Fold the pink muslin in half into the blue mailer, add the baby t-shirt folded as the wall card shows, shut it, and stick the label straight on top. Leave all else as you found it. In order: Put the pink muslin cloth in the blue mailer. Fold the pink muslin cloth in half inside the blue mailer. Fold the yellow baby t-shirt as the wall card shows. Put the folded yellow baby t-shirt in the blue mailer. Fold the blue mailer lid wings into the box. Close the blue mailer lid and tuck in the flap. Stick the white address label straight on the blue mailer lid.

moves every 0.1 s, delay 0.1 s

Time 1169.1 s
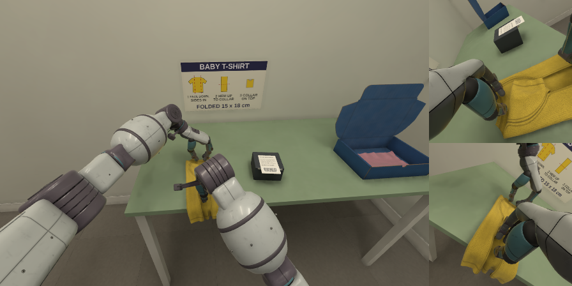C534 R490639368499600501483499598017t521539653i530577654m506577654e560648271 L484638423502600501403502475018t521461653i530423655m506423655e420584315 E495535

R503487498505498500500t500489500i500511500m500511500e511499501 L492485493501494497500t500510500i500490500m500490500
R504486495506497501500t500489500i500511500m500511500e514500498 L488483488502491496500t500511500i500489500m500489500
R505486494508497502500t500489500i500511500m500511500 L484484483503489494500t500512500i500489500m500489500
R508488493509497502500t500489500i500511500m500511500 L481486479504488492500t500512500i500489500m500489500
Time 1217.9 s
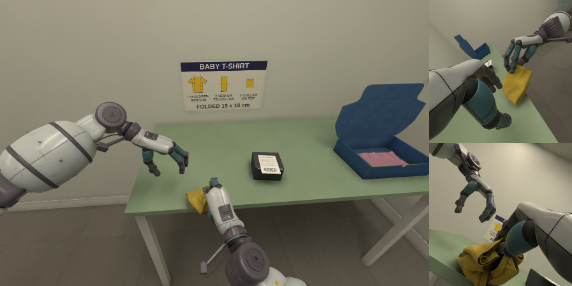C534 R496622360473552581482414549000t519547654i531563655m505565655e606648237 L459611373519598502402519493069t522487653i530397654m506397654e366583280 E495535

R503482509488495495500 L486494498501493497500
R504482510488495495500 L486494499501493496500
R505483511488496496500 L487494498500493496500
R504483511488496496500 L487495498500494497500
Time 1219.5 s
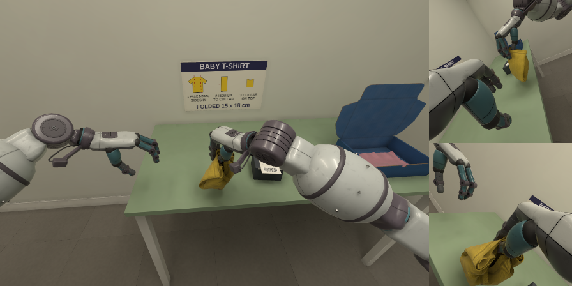C534 R503598378480594529442465574000t519547654i531563655m505565655e627598297 L439602370533593517417537458069t522487653i530397654m506397654e348580254 E495535

R505488515491493494500 L491497496501494497500
R504490514492493495500 L491497496501494497500
R503491513493494496500 L492498496501494498500
R503493511494495496500 L494498497501495498500
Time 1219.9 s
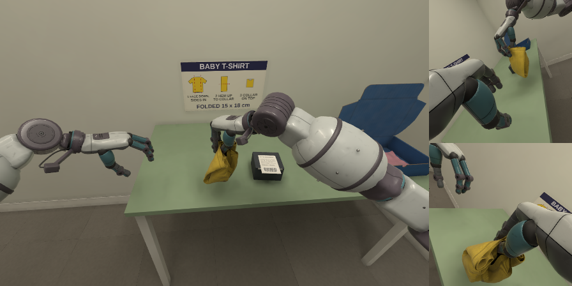C534 R505595382485597518434477571000t519547654i531563655m505565655e625591303 L436601369534592521422540453069t522487653i530397654m506397654e346579249 E495535

R503495508496497497500 L496499498
R502497504 L498500499501499499500
L499500500
R500500500500500500500
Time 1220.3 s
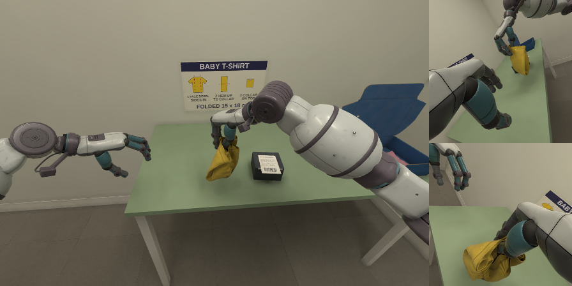C534 R506593385488598513430482570000t519547654i531563655m505565655e623587307 L434601368535591523424542450069t522487653i530397654m506397654e344578245 E495535

hold
hold
hold
hold
hold
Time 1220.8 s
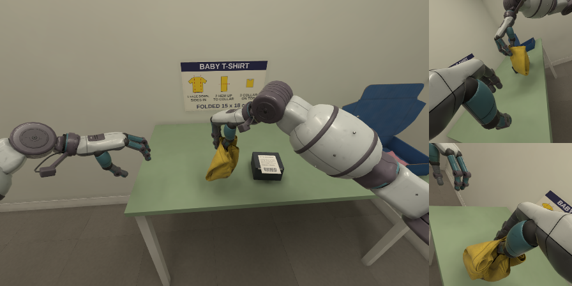C534 R506593385488598513430482570000t519547654i531563655m505565655e623587307 L434601368535591523424542450069t522487653i530397654m506397654e344578245 E495535

hold
hold
hold
hold
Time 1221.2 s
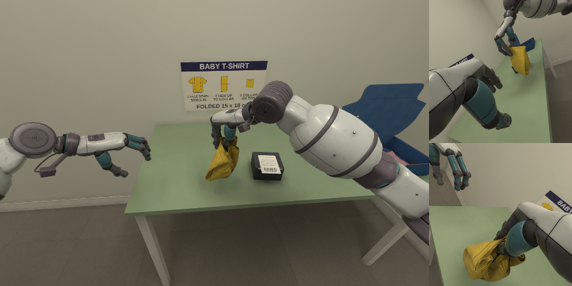C534 R506593385488598513430482570000t519547654i531563655m505565655e623587307 L434601368535591523424542450069t522487653i530397654m506397654e344578246 E495535

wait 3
R501497501500498499500
R501495502499496499500
R502493503499494499500
R502492504498492498500
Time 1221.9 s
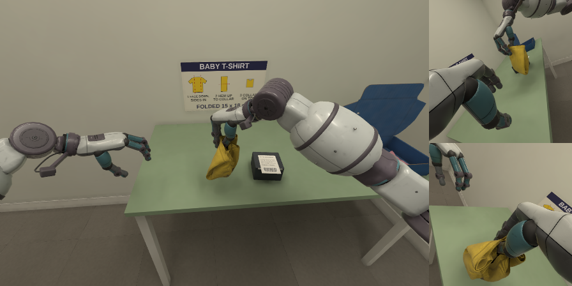C534 R506592385488599512428483567000t519547654i531563655m505565655e623586307 L434601368535591523424542450069t522487653i530397654m506397654e344578246 E495535

R503490504498490498500
R504489505498489498500
R505490505498489498500
R505490505499489498500
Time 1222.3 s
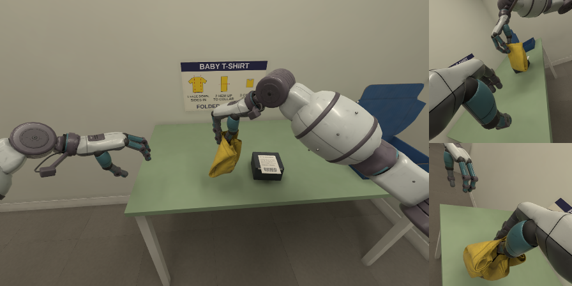C534 R508587387490599507417488555000t519547654i531563655m505565655e621582311 L434601368535591523424542450069t522487653i530397654m506397654e344578245 E495535

R505492505498490498500
R506493505498490498500
R506494505498489498500
R506496505499489497500
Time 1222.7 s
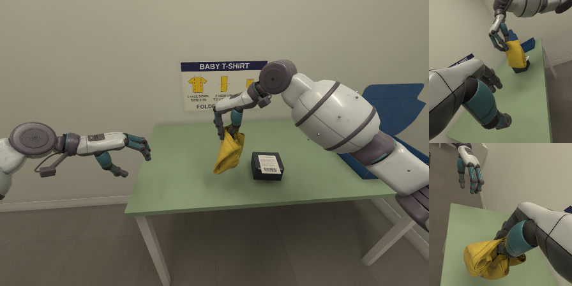C534 R510584389492600504409491541000t519547654i531563655m505565655e619579313 L434601368535591523424542450069t522487653i530397654m506397654e344578246 E495535

R507497505499489497500
R507496505499489497500e496490506
R508496505499489498500
R509496505499490498500
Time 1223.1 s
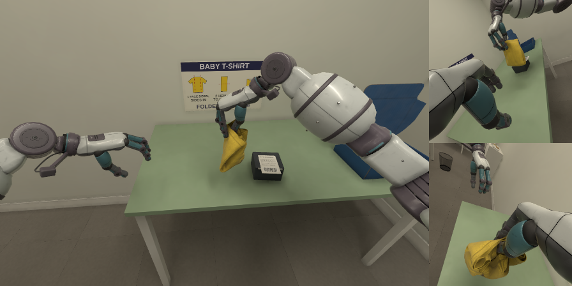C534 R513583391495600502404495526000t519548654i531563655m505565655e617575316 L434601368535591523424542450069t522487653i530397654m506397654e344578246 E495535

R510498505499490497500
R510498505500489497500
R509498505500490498500
R508498504499491498500
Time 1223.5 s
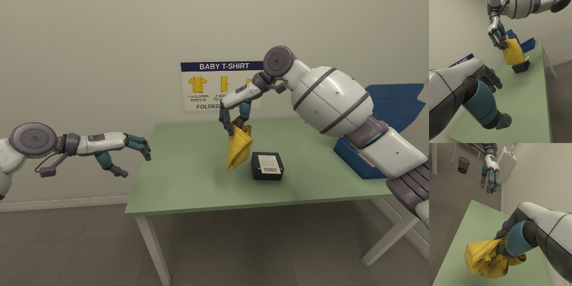C534 R517582393498600501401498513000t519548654i531563655m505565655e615574318 L434601368535591523424542450069t522487653i530397654m506397654e344578245 E495535

R507499503499493498500
R505500502500495498500
hold
R501500500
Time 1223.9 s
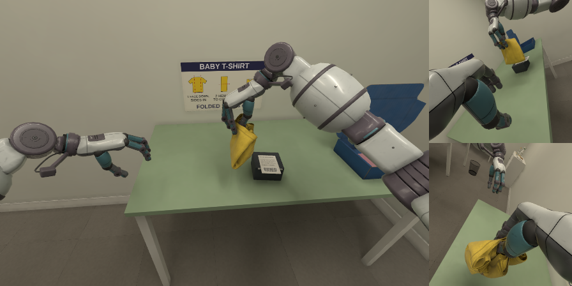C534 R520582394500600500400500504000t519548654i531563655m505565655e613572319 L434601368535591523424542450069t522487653i530397654m506397654e344578245 E495535

hold
hold
hold
hold
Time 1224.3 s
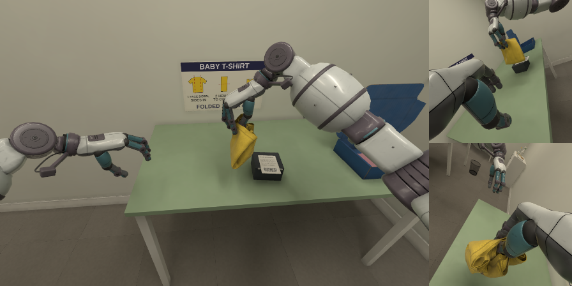C534 R520582394500600500400500504000t519548654i531563655m505565655e613572319 L434601368535591523424542450069t522487653i530397654m506397654e344578246 E495535

hold
hold
hold
hold
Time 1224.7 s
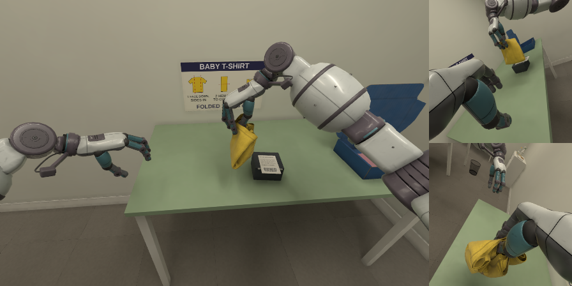C534 R520582394500600500400500504000t519548654i531563655m505565655e613572319 L434601368535591523424542450069t522487653i530397654m506397654e344578245 E495535

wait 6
B500498500
B500495500
B500493500
B501491500
B501489500
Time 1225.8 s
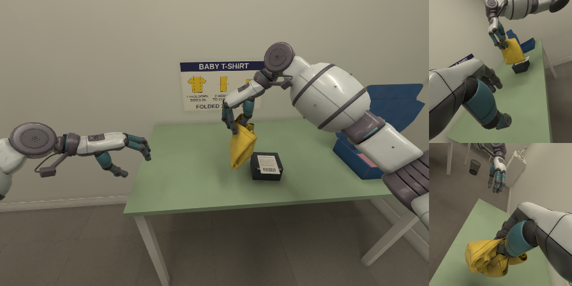C534 R520582394500600500400500504000t519548654i531563655m505565655e613572319 L434601368535591523424542450069t522487653i530397654m506397654e344578246 E495535

B501487500
B500486500
B500484500
B501482500
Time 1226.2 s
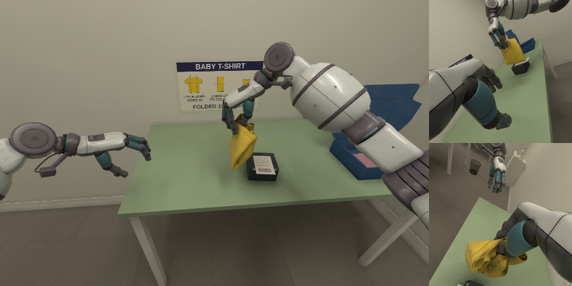C535 R520582394500600500400500504000t519548654i531563655m505565655e614572319 L434601368535591523424542450069t522487653i530397654m506397654e345578245 E495535

B501480500
B501478500
B501476500
B501474500
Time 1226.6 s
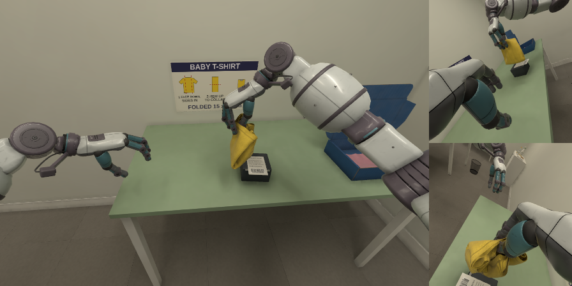C534 R520582394500600500400500504000t519548654i531563655m505565655e613572319 L434601368535591523424542450069t522487653i530397654m506397654e344578245 E495535

B501473500
B501472500
B502470500
B502468500
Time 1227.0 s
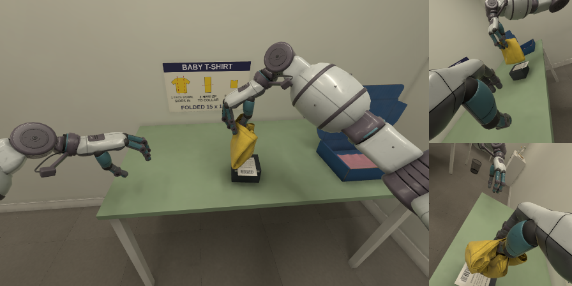C534 R520582394500600500400500504000t519548654i531563655m505565655e613572319 L434601368535591523424542450069t522487653i530397654m506397654e344578246 E495535

B502467500
B501466500
B501465500
B501464500
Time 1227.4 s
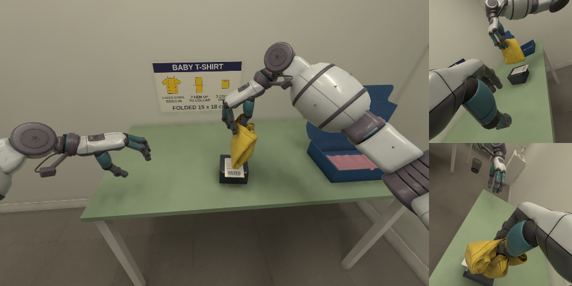C534 R520582394500600500400500504000t519548654i531563655m505565655e615572319 L434601368535591523424542450069t522487653i530397654m506397654e346578246 E495535

B502462500
B502461500
B502461500
B502460500
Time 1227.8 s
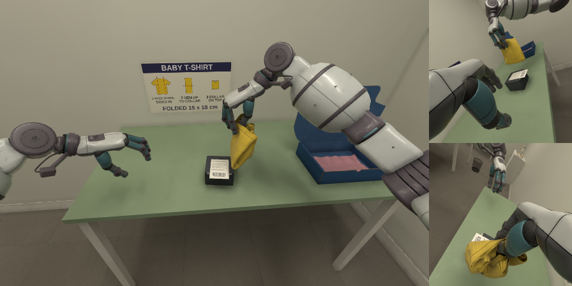C534 R520582394500600500400500504000t519548654i531563655m505565655e615572319 L434601368535591523424542450069t522487653i530397654m506397654e346578246 E495535

B502459500
B502459501
B502459500
B502458500
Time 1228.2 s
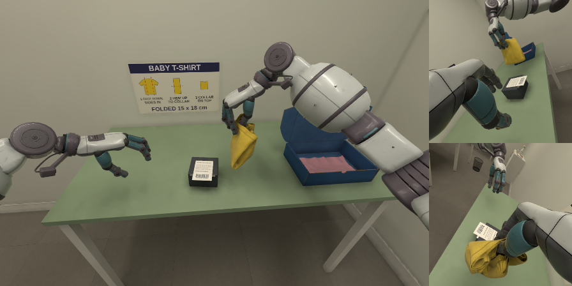C534 R520582394500600500400500504000t519548654i531563655m505565655e613572319 L434601368535591523424542450069t522487653i530397654m506397654e344578246 E495535

B502457500
B502457500
B501457500
B501458500
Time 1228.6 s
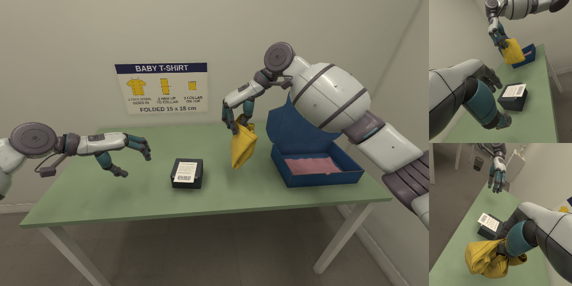C534 R520582394500600500400500504000t519548654i531563655m505565655e615572319 L434601368535591523424542450069t522487653i530397654m506397654e346578246 E495535

B502458500
B502458500
B502458500
B502458500
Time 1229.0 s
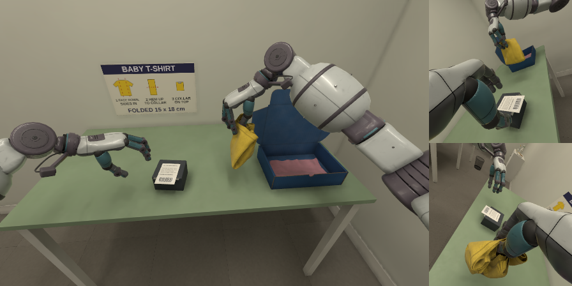C534 R520582394500600500400500504000t519548654i531563655m505565655e615572320 L434601368535591523424542450069t522487653i530397654m506397654e346578246 E495535

B502459500
B502460500
B502461500
B502461500
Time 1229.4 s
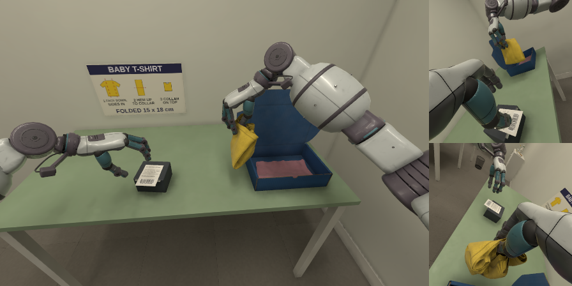C534 R520582394500600500400500504000t519548654i531563655m505565655e613572319 L434601368535591523424542450069t522487653i530397654m506397654e344578246 E495535

B502462500
B501463500
B501464500
B501465500
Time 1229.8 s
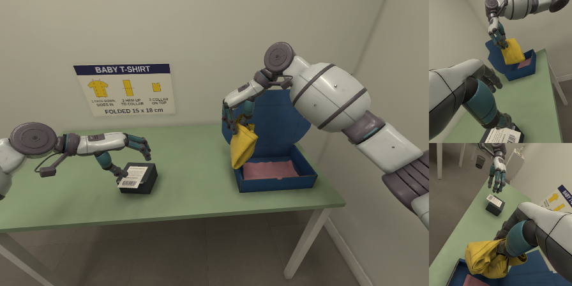C535 R520582394500600500400500504000t519548654i531563655m505565655e614572319 L434601368535591523424542450069t522487653i530397654m506397654e346578246 E495535

B502467500
B502468500
B502469500
B501471500
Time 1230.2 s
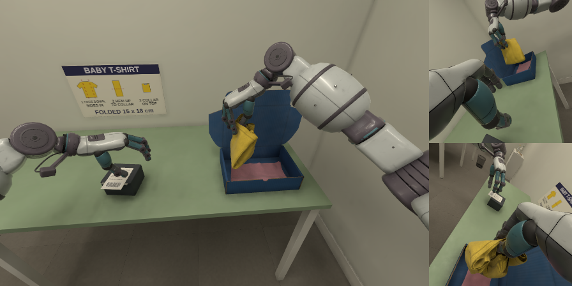C534 R520582394500600500400500504000t519548654i531563655m505565655e613572319 L434601368535591523424542450069t522487653i530397654m506397654e344578246 E495535

B501472500
B501474500
B501476501
B501478500
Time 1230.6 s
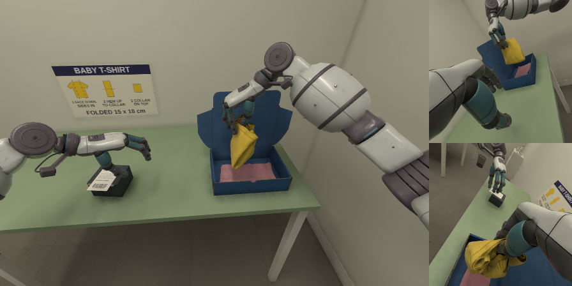C534 R520582394500600500400500504000t519548654i531563655m505565655e614572320 L434601368535591523424542450069t522487653i530397654m506397654e345578246 E495535

B501479500
B501481500
B501482500
B501484500
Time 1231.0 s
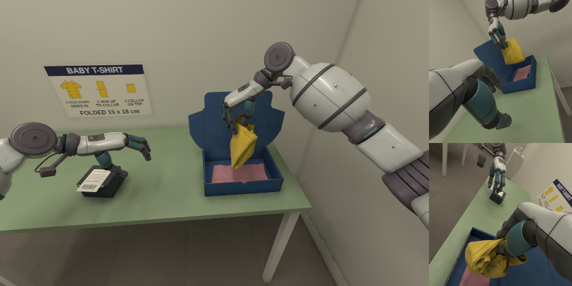C534 R520582394500600500400500504000t519548654i531563655m505565655e613572319 L434601368535591523424542450069t522487653i530397654m506397654e344578245 E495535

B500487500
B500489500
B500491500
B501493500
